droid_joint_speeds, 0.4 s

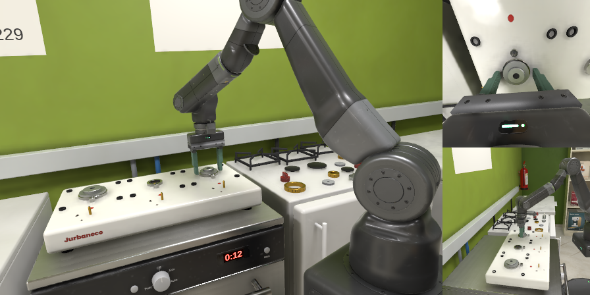R joints -12 42 76 0 62 27, 608 53 939, 0 0 -100, 26 97 0, 70. Torso joints 444. Base. Camera -159 528 1215, 80 -56 -23, -58 -81 -7

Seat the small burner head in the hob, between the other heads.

[0.01, -0.07, -0.02, 0.00, 0.10, -0.01, 0.36, 0.000, 0.000, 0.000, 0.000]
